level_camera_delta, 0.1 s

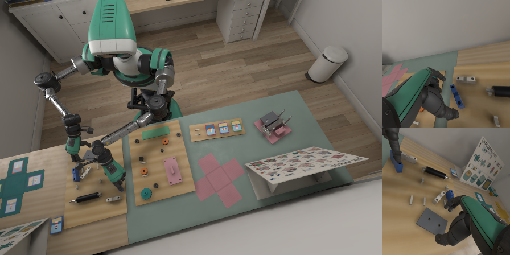R -624 952 311, 0 100 0, -29 0 -96, 69, tips 15 5 124, 24 89 125, 6 89 126, -10 40 66, -22 39 59. L -415 935 152, -17 97 -16, -68 0 73, 57, tips 15 2 124, 15 -96 125, 6 -43 74, -10 -40 66, -21 -39 60. Base. Camera 1021, -3 90 43, 100 4 0

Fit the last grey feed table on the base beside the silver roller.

R500504500500500500501t500500500i500500500m500500500r500500500l500500500 L500500500500500500501t500500500i500499500m500500500r500500500l500500500 B500500500
